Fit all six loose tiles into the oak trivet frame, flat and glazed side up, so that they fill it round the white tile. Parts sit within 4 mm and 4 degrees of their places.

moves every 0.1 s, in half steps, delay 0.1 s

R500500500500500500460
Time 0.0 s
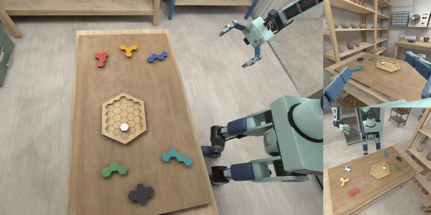C562 R580606372422507438439470573138e654525375

R494502502500502500460
R485508507500502497460
R465516518501506494500
R445524527502510490500
R428532535501512486460
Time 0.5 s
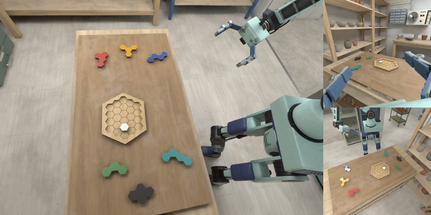C562 R573609375420510441441472576125e651526377

R415538541502516483460
R410542545502518483470
R409542546503518482500
R410542545503518482500
R410542545502518483500
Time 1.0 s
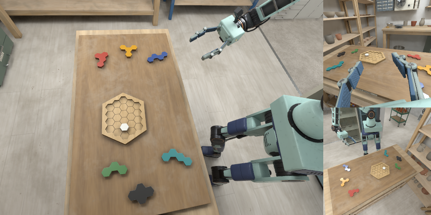C562 R548620387415524453448480583082e638531380

R409544546502520483500
R409544546502520483500
R410542545500520484500
R409542546499520483500
R410542545499520483500
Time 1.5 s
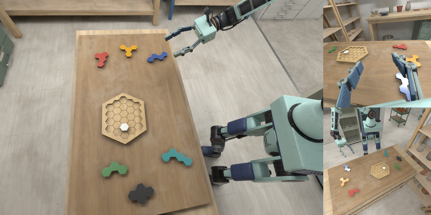C562 R526631398413536465458487590082e626537382

R410542545500522484500
R411544546499522483500
R411544546499522483500
R410546545499520483500
R411546546497522484500
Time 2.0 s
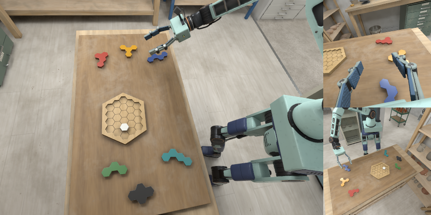C562 R498644411416550480474496597082e604550380

R417544544499520486500
R426542539498518488500
R443536531500516490500
R461528522501512494500
R479518512500508497500
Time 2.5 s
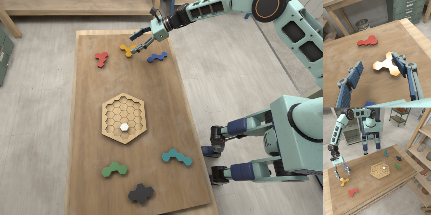C562 R481654419419558489487500599082e591563376

R492514506
hold
hold
hold
hold
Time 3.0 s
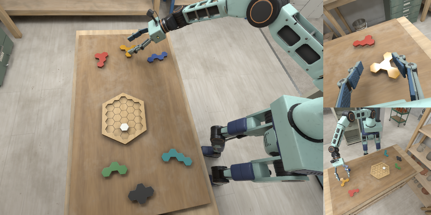C562 R479656420420559491489500599082e589567375

R496508501500500500495
R490516500
R487526500
R490530500
R493528501
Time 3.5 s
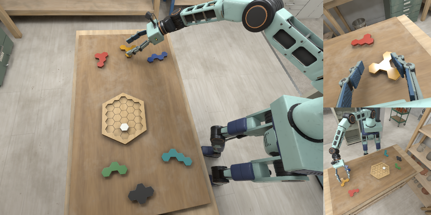C562 R477661421420559491489500599077e587573375

R494524499
R497516500
R500508500
hold
R500502500
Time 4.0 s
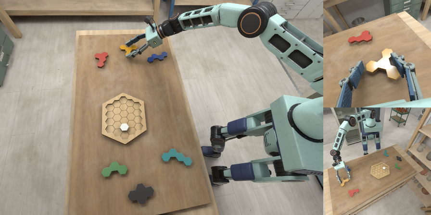C562 R477665421419559491489500599077e587577375

hold
R500500500500500500478
R500500500
hold
hold
hold
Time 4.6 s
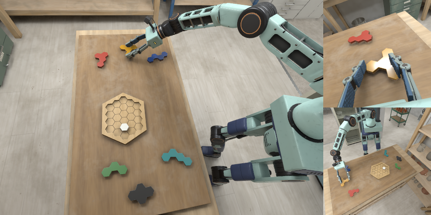C562 R477665421419559491489500599066e586577375

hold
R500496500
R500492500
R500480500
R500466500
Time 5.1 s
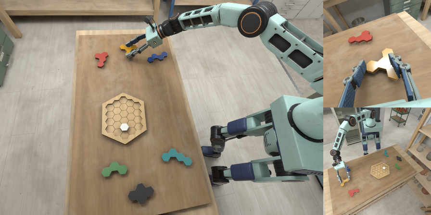C562 R477664421420559491489500599065e587575375

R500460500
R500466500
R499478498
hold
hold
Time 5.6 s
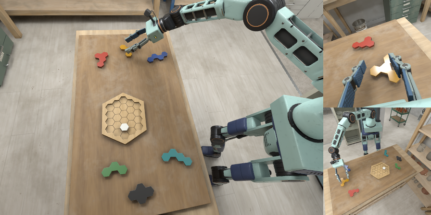C562 R477656420420559491490500599066e587569374

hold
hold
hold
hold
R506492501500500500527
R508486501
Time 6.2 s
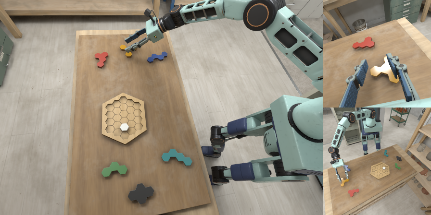C562 R477655420419559491489500599056e587568374

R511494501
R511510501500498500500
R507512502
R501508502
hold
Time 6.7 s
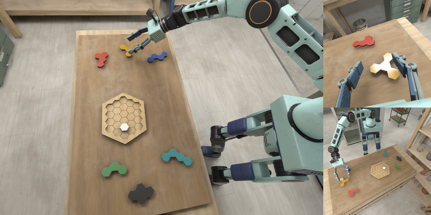C562 R479656421419558491489500599082e588568375

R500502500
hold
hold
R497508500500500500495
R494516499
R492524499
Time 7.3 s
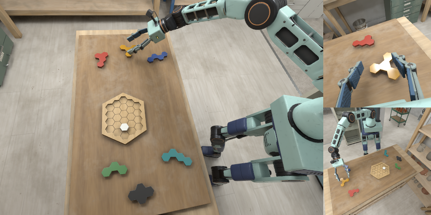C562 R478657421419559491489500599077e588569375

R492526499
R494528499
R496524501
R497518500
R500508500
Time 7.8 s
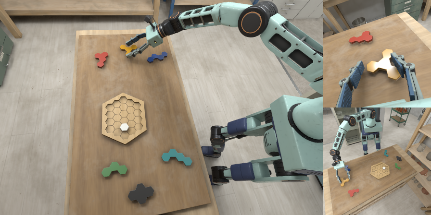C562 R477664421420559490488500599077e587576375

R500502500
hold
hold
R500500500500500500478
hold
hold
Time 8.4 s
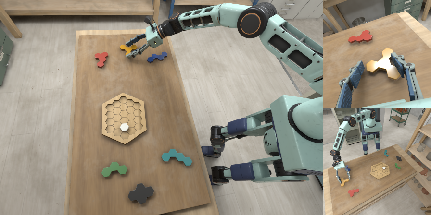C562 R477665421419558491489500599074e587577375

hold
hold
hold
hold
R500494500
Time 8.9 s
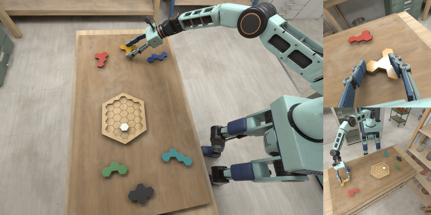C562 R477665421419558491489500599065e587577375

R500486500
R500472500
R500464500
R500464500
R502472499
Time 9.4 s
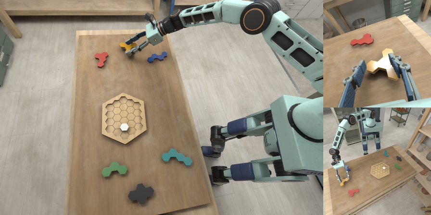C562 R477659421419559491489500599065e587571375

R500484500
hold
hold
hold
R501488489500498500500
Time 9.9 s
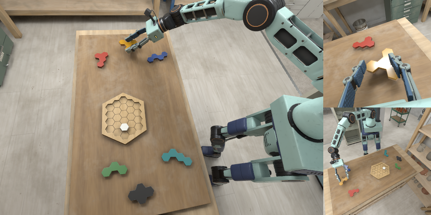C562 R477656421420559491488500599065e587570375

R503478475500492500500
R505476439500482500500
R506484405500470500500
R506488390500466500500
R506490387500464500500
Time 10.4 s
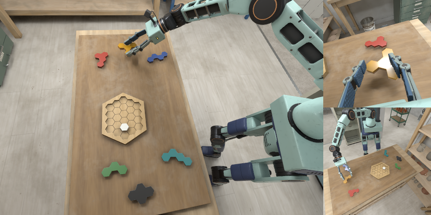C562 R478651405422558478473500596065e588560372

R506494387500462500500
R508496386499462498500
R507498388499464498500
R507500388498464501500
R507500388498464501500
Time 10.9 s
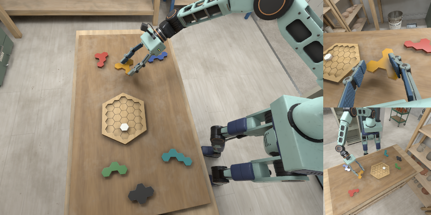C562 R480650377432559456445500584065e585556368

R507500388499464498500
R507500388500466500500
R507502388500466500500
R509504390500464500500
R507508394499464498500
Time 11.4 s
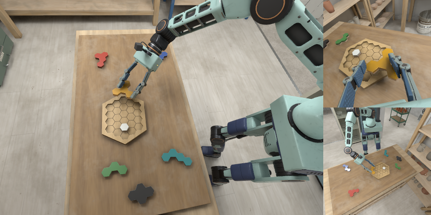C562 R482651343453559434419500558065e577556359

R505510408497470500500
R505512427498478501500
R505514449500484500500
R502514468500490500500
R502512483
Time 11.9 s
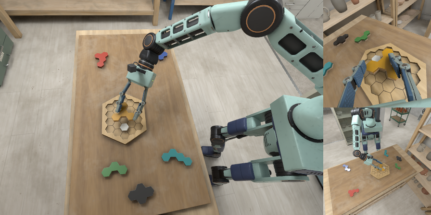C562 R484654323468559425408500539065e572559353

R502508496
R501502502
hold
hold
R499506498500498500500
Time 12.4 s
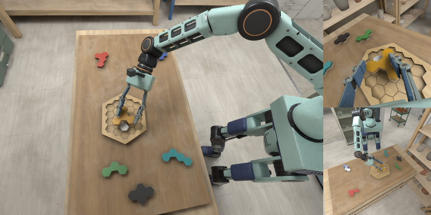C562 R484656321470558425407500537065e571561353

R499512498
R499514498
R500508500501500502500
hold
R500500500
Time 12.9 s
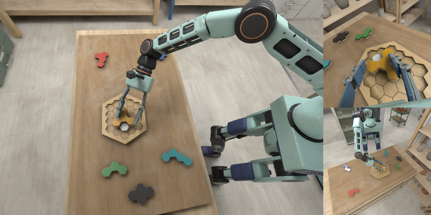C562 R484658321470559425407500536065e570563353

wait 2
R501500502
R501502502
R501506502499500498500
R500508500
R500508500
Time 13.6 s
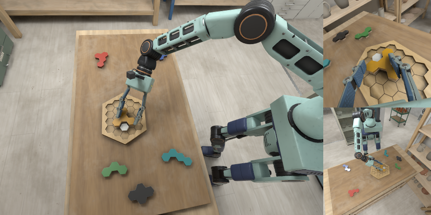C562 R484659321471559424407501536065e570564353

R500508500
R500510500
R500510500
R500510500
R500508500
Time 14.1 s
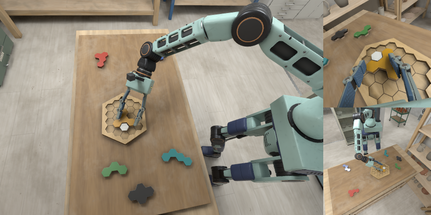C562 R484662321471558424407501536065e570566353

hold
hold
R502502499500500500510
R502502499500500500508
hold
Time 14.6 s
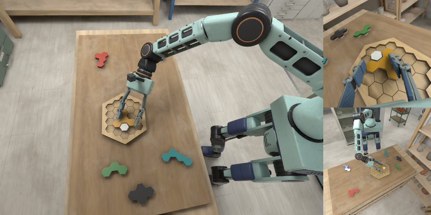C562 R484663321470558424407500536072e570567353

hold
R498494501
R498486501
R502476506502504499500
R507466518502512499500
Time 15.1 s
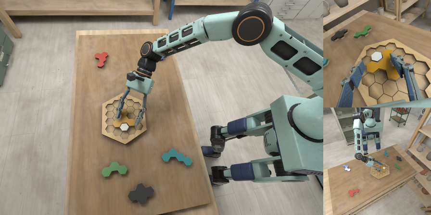C562 R484661321470559425407500537073e570566353

R511464535500520500533
R513470548500528500500
R515480557502534499500
R518484560502536499500
R517488559502534499500
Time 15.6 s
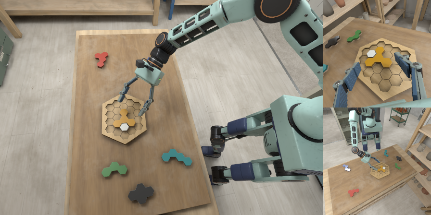C562 R488653335451560437421500562107e581548359

R517492559502534499500
R517494559502536499500
R517496559502536499500e533468512
R517496559500534497500e532474510
R517498559500534497500
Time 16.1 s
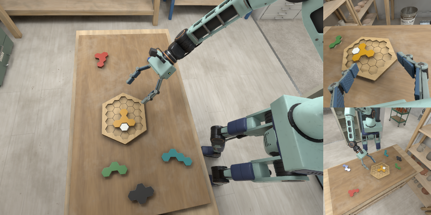C562 R492651351433561457446500584106e591540364

R518498560502534499500
R517498559502536499500
R515498560502536499500
R518498560500534497500
R520500559500534497500
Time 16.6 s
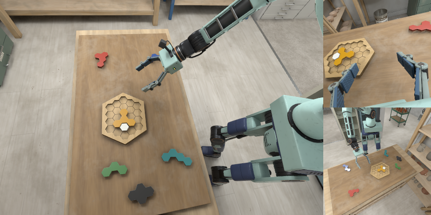C562 R496651366425562480474500597106e599536368

R517502559500536497500
R517502559500536497500
R517502559502536499500
R518500563502536499500
R518502560500536497500
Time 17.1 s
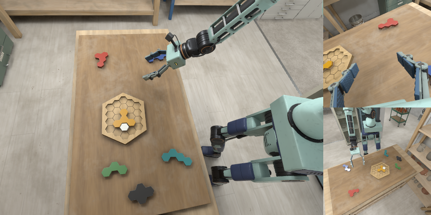C562 R502651384424564508511501599106e598531362

R518502560500536497500
R518502560500536497500
R518504560500536497500e457496450
R518506560500538497500e445502439
R517506556502536499500e449508444
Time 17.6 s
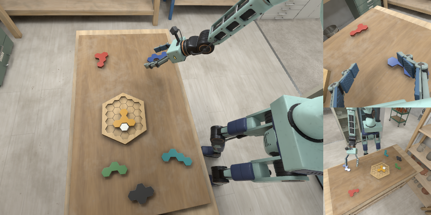C562 R507652401432566532544501590106e588530351

R518510550500532497500e450514445
R513510541500526497500e449520444
R507510531502518499500e454522450
R504510517502512499500e466520461
R502506509e477514475
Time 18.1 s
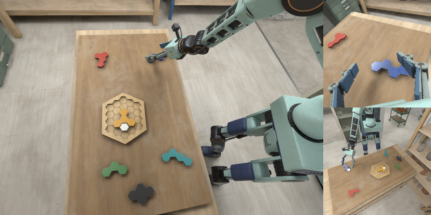C562 R510655411441567545561501579106e578534340

R501506502
hold
hold
hold
R497508503500500500471
